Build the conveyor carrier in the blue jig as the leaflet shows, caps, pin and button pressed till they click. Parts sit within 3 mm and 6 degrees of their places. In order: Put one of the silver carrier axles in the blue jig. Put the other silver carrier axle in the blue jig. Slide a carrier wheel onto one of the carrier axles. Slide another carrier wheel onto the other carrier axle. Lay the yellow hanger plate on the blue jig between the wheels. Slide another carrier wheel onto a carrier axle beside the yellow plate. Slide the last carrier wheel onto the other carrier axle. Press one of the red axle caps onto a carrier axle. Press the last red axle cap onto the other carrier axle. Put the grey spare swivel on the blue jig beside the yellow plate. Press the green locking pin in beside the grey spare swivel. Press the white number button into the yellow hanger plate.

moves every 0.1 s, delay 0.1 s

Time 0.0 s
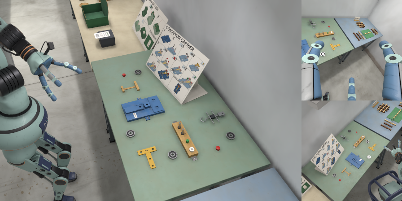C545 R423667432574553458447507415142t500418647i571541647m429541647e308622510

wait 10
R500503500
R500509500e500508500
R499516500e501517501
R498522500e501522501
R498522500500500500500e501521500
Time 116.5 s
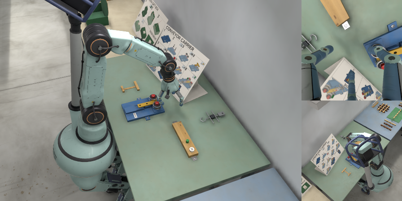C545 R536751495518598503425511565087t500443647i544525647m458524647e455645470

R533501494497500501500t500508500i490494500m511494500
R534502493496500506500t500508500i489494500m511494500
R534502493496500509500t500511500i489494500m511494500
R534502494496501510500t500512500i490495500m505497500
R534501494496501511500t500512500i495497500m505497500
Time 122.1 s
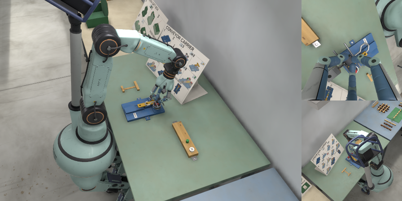C545 R509744489466593487427482566012t500482645i506504641m487510645e458646472

R447502504499500504500
R447504504
R448509504500501502500t500527484i482488483m522472479
R450515504500501502500
R461524503
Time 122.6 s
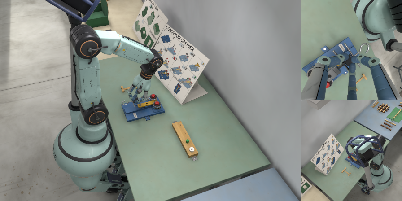C545 R480747490462591486428480566012t500482645i506504641m486510645e441643463

R472531502
R486527502500500501500
R495519501
R499510501
Ri483488484m522471478
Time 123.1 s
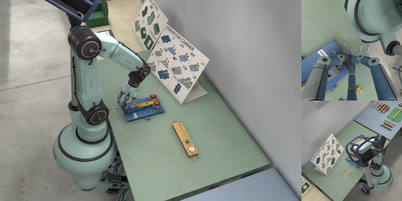C545 R467760491460591486428479566012t500482645i506504641m486509645e442643463

hold
hold
R499502499502499497500
R498506499504498495500
R498506499
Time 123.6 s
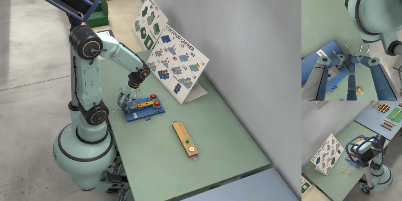C545 R467761491462591487428479566012t500482645i506503641m485509645e442643463

R500505499
R501504500
R500503500
hold
hold
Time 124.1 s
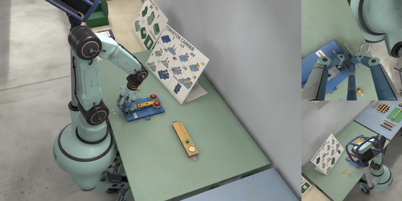C545 R466764491464593488426480564012t500482645i506503641m485509645e442643463

R500500500
hold
Rt500526484i484488485m522471478
R503500501501499500500
R506500503
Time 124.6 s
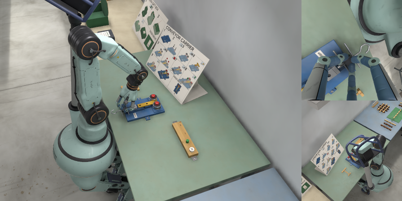C545 R466764491464593489426480564012t500482645i506503641m485509645e442643463

R508500503
R508500503
R508500503
R509500503
R508499503i485487485
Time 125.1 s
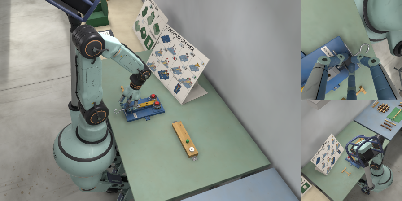C545 R471765492464593489426479564012t500481645i506503641m485508645e445643465

R507499503
R505500502
R504500501
R502500501
hold
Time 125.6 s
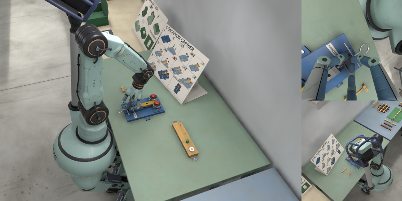C545 R474765493464593489426479564012t500481645i506503641m485508645e447643466

hold
hold
R500499500501499501500
hold
hold
R500501500t500521489i489491489m521481484
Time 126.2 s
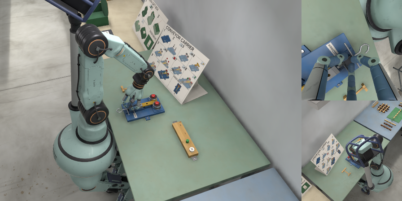C545 R474764494464593489425478563012t500481645i506502641m485508645e447643467

Rt500507497i496497497m507493496
Rt500499500i501501500m499500500
Rt500497500i503502500m497501500
Rt500495500i505503501m496501500
Ri504502501
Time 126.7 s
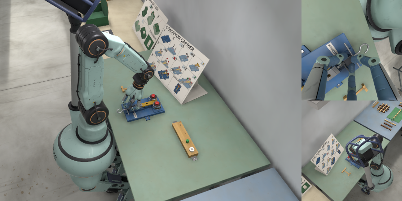C545 R474765494464593489425478563016t500479646i506503641m483510646e448643467

R500495500
R501488500t500501500i506504502m498501500
R506481496500501500500t500500501i509506503m498502500
R513478490499503500500i510506504m498502501
R525481482498507498500t500499501i507505503m498502501
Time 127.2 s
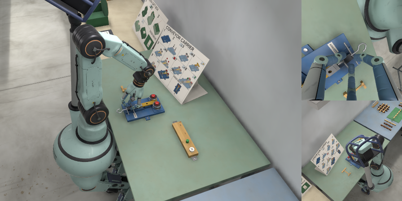C545 R475760493464593490426478563026t500476646i514508643m480511646e444643465

R535486475497510496500t500499500i505503502
R540491472496513494500
R541495471496515491500
R541498470496517487500
R540500470496518483500
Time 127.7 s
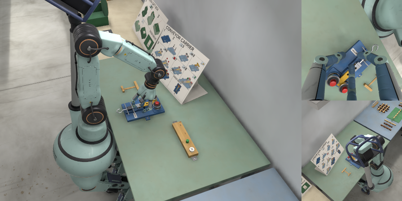C545 R493753480470595493439487578035t500474647i522512646m478513646e443643467

R537501473496517481500
R535500475495516479500
R532499476495515478500
R532499477496515477500
R532498477497515478500
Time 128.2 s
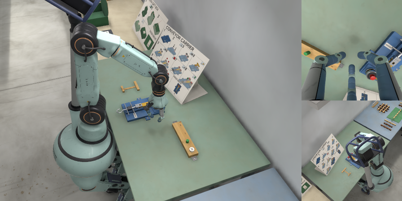C545 R514752466502600491466509594035t500474647i522513646m478513647e440643469

R534497475499516479500
R538499473500518485500
R540502472502518493500
R541506473506516503500
R538511474510514513500
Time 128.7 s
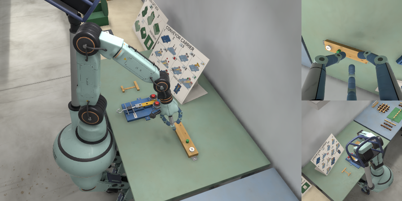C545 R534751452526595485500515599035t500474647i522513646m478513647e447643470

R534517477511511517500
R528520480511508515500
R516519488507505509500
R505515496
R500508500500500500500
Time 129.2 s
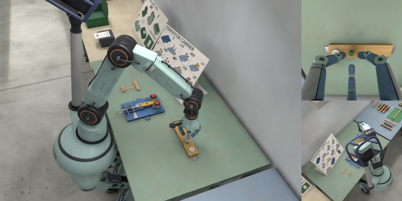C545 R550760441500600500517500598035t500474647i522513646m478513647e478653462

hold
hold
R500500500
R500501500t500505500i496498500m504497500
R500506500
R499511499t500505500m504497500
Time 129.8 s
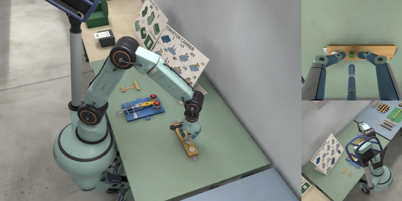C545 R550762441500600500517500598034t500475647i522512646m478513647e479654462

R500511499t500503499i497498499m504498499
R500508500t500510496i488493494m513493494
R500504500t500503499i496498499m504498498
Rt500507497i491495496m509495495
R500500500t500495502i505503503m494503503
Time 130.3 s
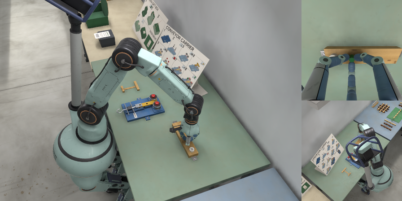C545 R550767441500600500517500598012t500485644i512507643m488507644e481655461

Ri505503504m493504504
Rt500499501i500500501m499501501
Rt500514494i483490490m517491490
Rt500525486i470483477m530483477
Rt500497502i502501502m497502502
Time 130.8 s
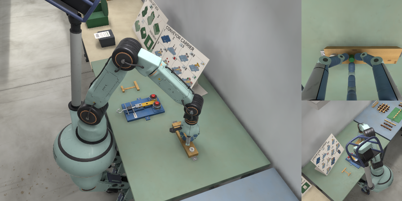C545 R550767441500600500517500598012t500485645i512507645m488507644e481655461

Rt500507497i491495495m508495496
Rt500517490i479488485m520488486
Rt500525484i471483475m529483476
hold
Rt500523485i473484477m527484477
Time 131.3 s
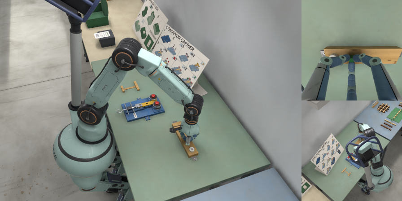C545 R550767441500600500517500598008t500487644i509506643m490506643e481655461

R500495500m527484478
R500488500
R498480501499500499500i473483477
R495474504498500497500
R488472513494500489500
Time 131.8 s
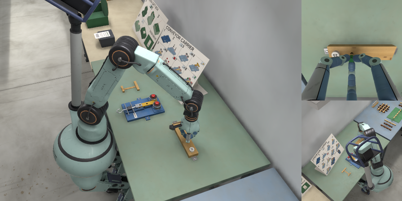C545 R549760441502600499517501598008t500487644i509506643m490506643e478653462

R479474520490500481500
R472479525491500477500
R469486529494500477500
R466492532499499482500
R463495535503498488500
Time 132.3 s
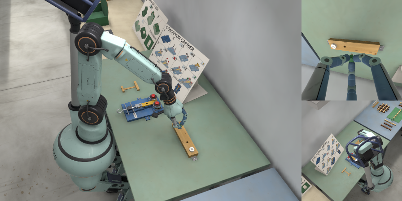C545 R537749453537592487519507598008t500487644i509506643m490506643e446643470

R462498536506498495500
R463499537508498501500
R464500536508498507500
R465500536508499511500
R464500537508499514500
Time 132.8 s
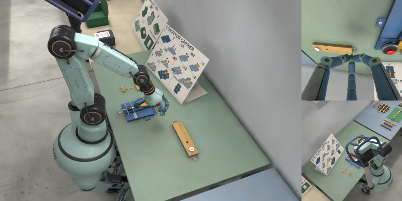C545 R516748473540592498516495599008t500487644i509506643m490506643e420644465

R465501537507498517500
R465502538505498519500
R465504538502499520500i474483478
R468509535498500518500
R473513530495500514500
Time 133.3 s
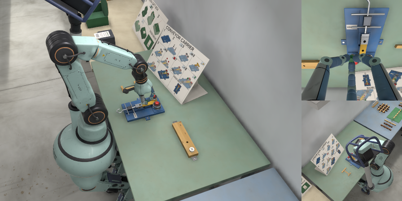C545 R496750492511599505517493598008t500487644i510506643m490506643e421644455

R484514519496499509500
R493514508
R497509502
hold
hold
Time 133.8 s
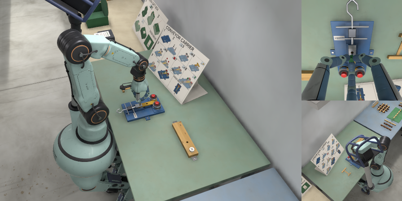C545 R489756499501600500517500599008t500487644i510506643m490506643e433643456

hold
R500503502497500501500
R499506503495500501500
R499507502496500500500
R500505500
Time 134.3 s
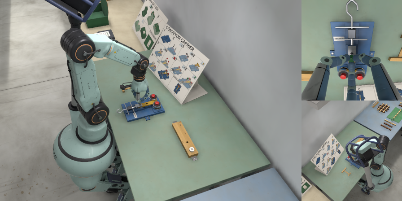C545 R489758500500600496517504598008t500487644i510506643m490506643e436643457

R500504499
R500504500
hold
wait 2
R500502500
R500504500
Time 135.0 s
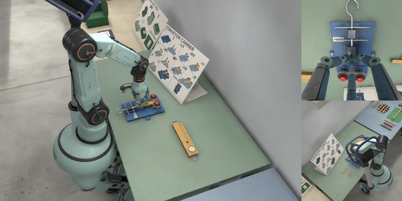C545 R489759500500600495517505598008t500487644i510506643m490506643e438643458

R500506500
R500508500
R500508500
R500508500t500523484i475482479m526483478
R500508500
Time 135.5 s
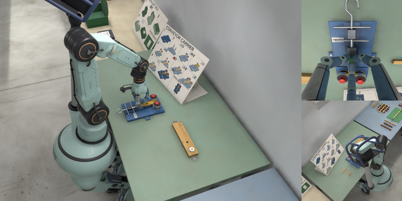C545 R489761500500600495517505598008t500487644i510506643m490506643e439643460

R500508500
hold
hold
R500503500
R500500500
R500498500
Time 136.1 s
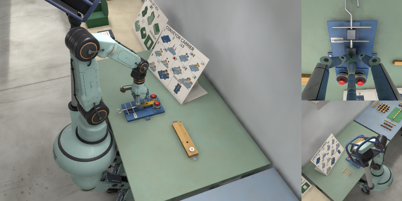C545 R489762500500600495517505598008t500486644i510505643m490505643e440643460

R500496500
hold
R500498500
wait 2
R500501500t500515492i484489489m516490489
R500502500t500503499i497498499m503498499
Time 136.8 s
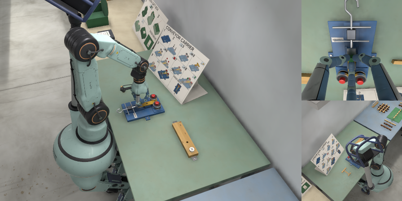C545 R489761500500600495517505598008t500486644i510505643m490505643e439643460

R500502500t500498500i501501500m499501500
Rt500497500i503502500m497502500
Rt500497499
R500499500
R500494500t500500499
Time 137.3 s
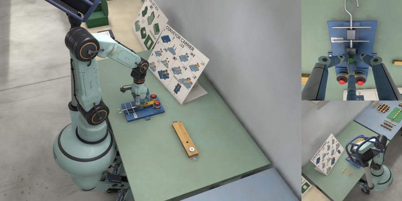C545 R489762500500600495517505598015t500483644i513507644m487507644e440643460

R502488498t500498501i505503501m496502501
R510482489502500498500t500496502i506504502m495503502
R519480478503500495500m495503502
R527484467503500491500t500497502i504502502m496503502
R532491462502500488500t500498501i502501501
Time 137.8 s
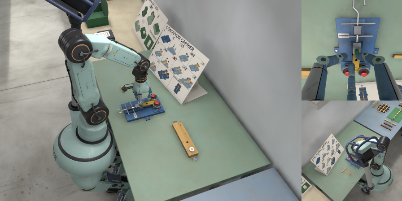C545 R494755495504600498517502598025t500479645i518510646m483510645e432643457

R534494460499500485500m498501501
R535496460496500483500i501501500
R536497459494500483500
R536497459493500485500
R536498459492501487500
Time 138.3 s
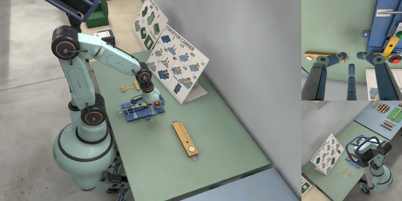C545 R513751474529596497517498599030t500477646i520512646m480511647e424643464

R535499459492502489500
R536499460492501493500
R537500459493501498500
R538502458495502505500
R537504459498502511500
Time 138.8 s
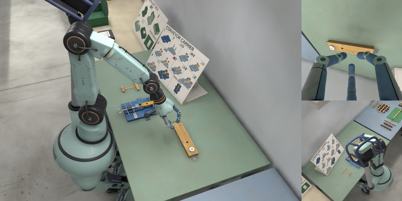C545 R533750452543589484518508598030t500477646i521512646m480511647e438643470

R534508463503502518500
R531513467508501522500
R528519470512500522500
R523524475512500518500
R514522485508500511500
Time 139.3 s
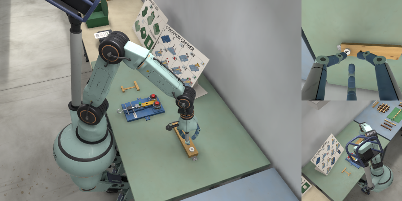C545 R550756433510599493517505598030t500477646i521512646m480511647e473651462

R506518494
R500509500500500500500
R499503501
hold
hold
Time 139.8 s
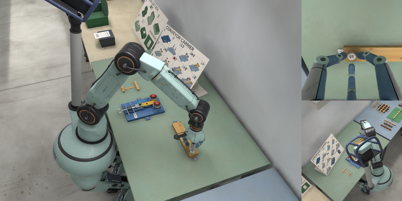C545 R554763429500600500517500599030t500477646i521512646m480511647e484657457

R500505500
R501510500
R501511500
R500508500
hold
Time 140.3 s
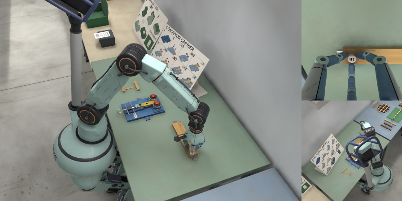C545 R554767429500600500517500599030t500477646i521512646m480511647e486658456

R500501500
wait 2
Rt500504500i496498500m504498500
hold
Rt500504500i496498500m504498500
Rt500504500i496498500m504498500
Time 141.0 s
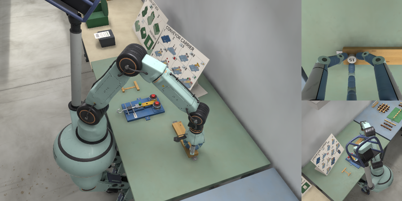C545 R554768429501600500517500599024t500480646i518510646m483510646e486658456

Rt500504500i496498500m504498500
Rt500502500i496498500m504498500
R500502500t500509495i487493493m513493493
Rt500520488i475485482m525486482
Rt500527482i466480471m534481471
Ri467481473m532482473
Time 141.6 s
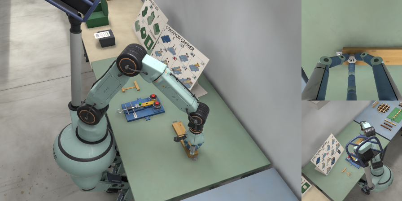C545 R554768429500600500517500599017t500484645i515509646m486508646e486658456

Rt500525484i468481474m532482474
hold
R500497500
R500490500
R497481504498500497500
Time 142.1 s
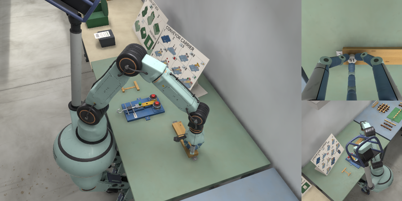C545 R554767429500600500517500599016t500485645i515509646m486508645e486658456

R491472512493500491500
R484469520489500484500
R479474527487500479500
R474482532490500479500
R471487536496499481500
